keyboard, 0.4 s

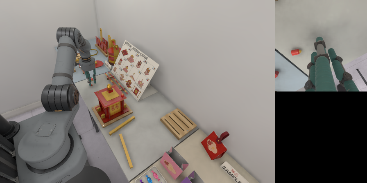R -318 718 825, 0 100 0, 67 0 -74, 32. Base. Camera 1505, 4 70 72, 100 -5 0

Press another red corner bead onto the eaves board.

> f18 s1
